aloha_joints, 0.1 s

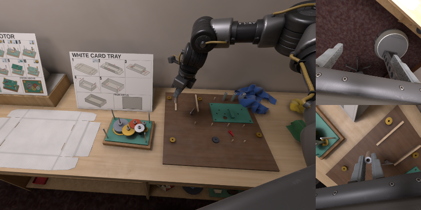R joints 102 38 -109 99 -65 3 -68, 576 -252 173, 16 14 -98, 64 -77 0, 14. L joints 3 123 5 139 -68 27 145, 295 458 312, 0 0 -100, 0 -100 0, 110. Torso joints 758. Base. Head -17 48. Camera 125 -23 652, 64 -19 -75, -29 -96 0
[0.060, 2.145, 0.079, 2.431, -1.194, 0.465, 2.528, 1.00, 1.786, 0.655, -1.911, 1.731, -1.141, 0.059, -1.185, 0.13, 0.758, 0.000, 0.000, 0.000, -0.294, 0.842]

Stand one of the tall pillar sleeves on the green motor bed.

[0.058, 2.142, 0.078, 2.433, -1.194, 0.461, 2.528, 1.00, 1.785, 0.534, -1.876, 1.767, -1.159, 0.039, -1.038, 0.00, 0.759, 0.000, 0.000, 0.000, -0.295, 0.842]
